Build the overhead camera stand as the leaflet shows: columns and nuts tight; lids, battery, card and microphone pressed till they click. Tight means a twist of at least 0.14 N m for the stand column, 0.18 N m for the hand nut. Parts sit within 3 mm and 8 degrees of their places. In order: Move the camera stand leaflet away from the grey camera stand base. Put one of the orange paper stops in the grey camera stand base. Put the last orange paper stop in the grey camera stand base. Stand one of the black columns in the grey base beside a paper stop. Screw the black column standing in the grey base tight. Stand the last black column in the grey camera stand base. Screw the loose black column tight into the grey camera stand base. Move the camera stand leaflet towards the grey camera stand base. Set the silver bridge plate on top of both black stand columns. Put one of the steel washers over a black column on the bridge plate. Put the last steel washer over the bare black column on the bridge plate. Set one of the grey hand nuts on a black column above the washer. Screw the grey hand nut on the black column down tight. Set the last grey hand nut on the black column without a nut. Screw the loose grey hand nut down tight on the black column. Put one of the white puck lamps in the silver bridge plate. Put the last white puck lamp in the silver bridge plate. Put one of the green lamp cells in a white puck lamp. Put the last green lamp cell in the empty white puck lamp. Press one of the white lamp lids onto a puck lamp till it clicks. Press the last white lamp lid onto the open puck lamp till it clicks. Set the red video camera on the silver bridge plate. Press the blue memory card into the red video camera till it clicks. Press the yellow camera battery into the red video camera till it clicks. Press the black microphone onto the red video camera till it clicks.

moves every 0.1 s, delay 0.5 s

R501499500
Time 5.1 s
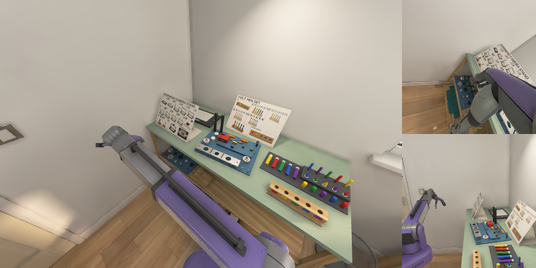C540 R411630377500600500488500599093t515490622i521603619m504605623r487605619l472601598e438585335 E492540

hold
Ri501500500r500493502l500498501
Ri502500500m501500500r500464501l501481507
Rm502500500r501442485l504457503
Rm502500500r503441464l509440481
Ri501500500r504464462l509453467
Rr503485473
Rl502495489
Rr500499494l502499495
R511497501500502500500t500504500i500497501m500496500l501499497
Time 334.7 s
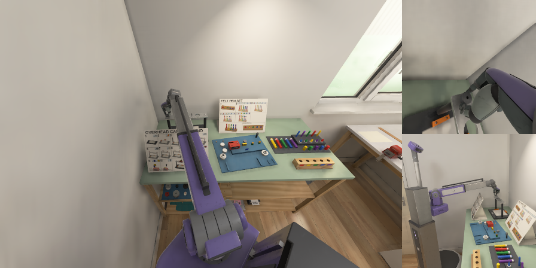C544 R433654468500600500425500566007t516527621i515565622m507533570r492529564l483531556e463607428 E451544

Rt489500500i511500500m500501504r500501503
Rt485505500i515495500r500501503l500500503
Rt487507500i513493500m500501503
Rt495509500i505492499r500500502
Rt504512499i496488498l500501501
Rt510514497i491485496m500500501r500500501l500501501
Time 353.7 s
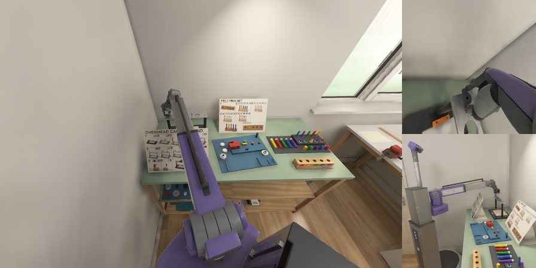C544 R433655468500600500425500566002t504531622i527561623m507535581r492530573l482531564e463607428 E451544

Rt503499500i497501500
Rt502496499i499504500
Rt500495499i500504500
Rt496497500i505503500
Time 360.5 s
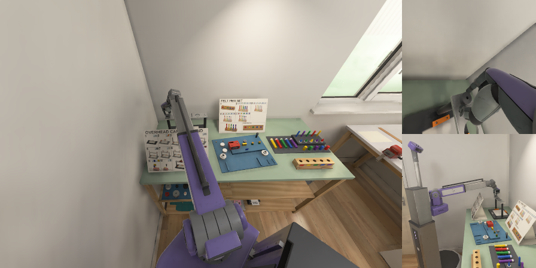C544 R433655468500600500425500566015t514523622i518569623m507535581r492530573l482531564e463607428 E451544

Rt511513498i492486496
Rt512509499i493489497
Rt512509498
Rt513509497i493489497
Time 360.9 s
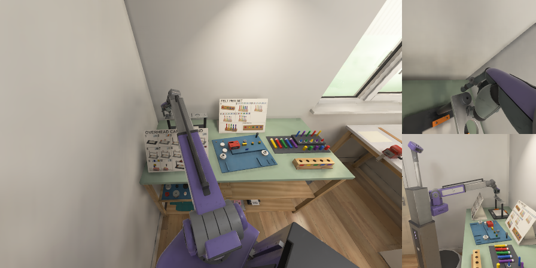C544 R433655468500600500425500566002t499531621i532561622m507535581r492530573l482531564e463607428 E451544

Rt514510496i493489496
Rt514511496i493489496
Rt514513495i494488495
Rt513514495i495486496
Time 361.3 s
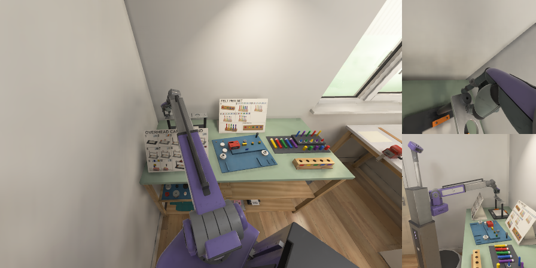C544 R433655468500600500425500566000t502533622i528559622m507535581r492530573l482531564e463607428 E451544

Ri496485496
hold
Rt502498500i498502500
Rt500495499i500505500
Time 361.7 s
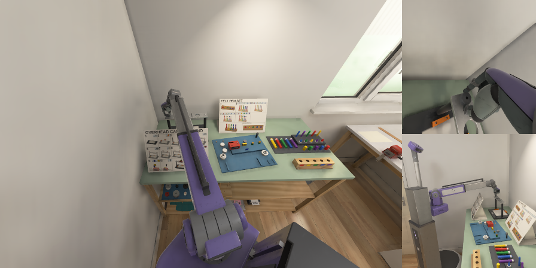C544 R433655468500600500425500566005t508529622i523563623m507535581r492530573l482531564e463607428 E451544

Rt499496499i502504500
Rt493498500i507502500
Rt487503500i513497500
Rt484507500i514493500
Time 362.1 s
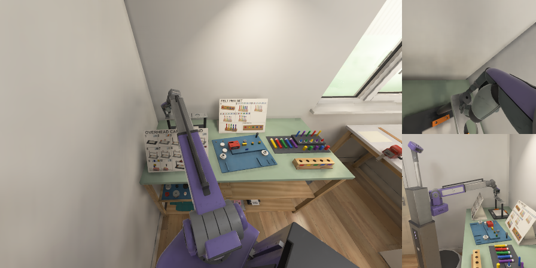C544 R433655468500600500425500566008t516527622i515565623m507535581r492530573l482531564e463607428 E451544

Rt490508500i510492500
Rt499510500i501491499
Rt508513498i494487497
Rt511514497i492486496
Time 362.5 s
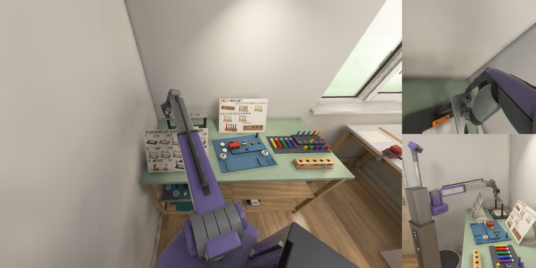C544 R433655468500600500425500566014t511523622i520569623m507535581r492530573l482531564e463607428 E451544

Rt512509499i493489497
Rt512508498
Rt512509498i493489497
Rt513510496i493489496
